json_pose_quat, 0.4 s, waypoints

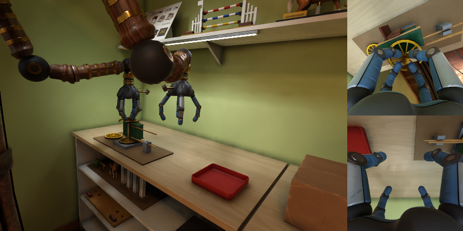R 556 -379 1003, 0 0 -100, 90 43 0, 131, tips 0 -76 179, 75 0 179, 0 75 179, -75 0 179. L 582 -59 963, 0 1 -100, 8 -100 -1, 34, tips 0 27 179, 27 0 178, 0 -26 179, -26 0 178. Base. Camera -271 -699 1185, 90 38 -19, 40 -92 5
{"right": {"position": [0.556, -0.379, 1.003], "rotation": [0.001, -0.532, -0.847, -0.001], "gripper": 0.131, "thumb": [0.000, -0.076, 0.179], "index": [0.075, 0.000, 0.179], "middle": [0.000, 0.075, 0.179], "ring": [-0.075, 0.000, 0.179]}, "left": {"position": [0.582, -0.059, 0.963], "rotation": [0.003, -0.999, -0.039, 0.000], "gripper": 0.034, "thumb": [0.000, 0.027, 0.179], "index": [0.027, 0.000, 0.178], "middle": [0.000, -0.026, 0.179], "ring": [-0.026, 0.000, 0.178]}, "base": [0.000, 0.000, 0.000]}

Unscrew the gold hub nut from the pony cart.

{"right": {"gripper": 0.132, "thumb": [0.000, -0.075, 0.179], "index": [0.076, 0.000, 0.179], "middle": [0.000, 0.076, 0.179], "ring": [-0.076, 0.000, 0.179]}, "left": {"position": [0.582, -0.060, 0.963], "rotation": [0.001, -0.935, 0.355, 0.001], "gripper": 0.035, "thumb": [0.000, 0.027, 0.178], "index": [0.026, 0.000, 0.178], "middle": [0.000, -0.027, 0.179]}, "base": [0.000, 0.000, 0.001]}
